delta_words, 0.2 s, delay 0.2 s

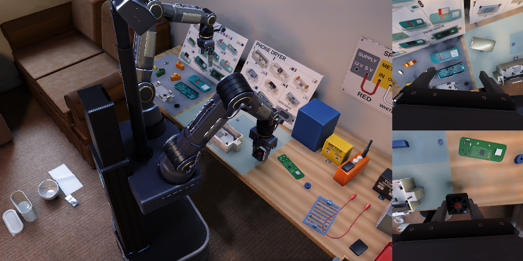R 271 1121 971, 0 100 -1, 66 -1 -75, 49. L 50 1009 1524, 0 100 0, 31 0 -95, 110. Base. Camera 2010, 0 71 70, 100 0 0

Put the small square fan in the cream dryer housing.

R left 68 away 86 tipaway 0 close 9 L right 0
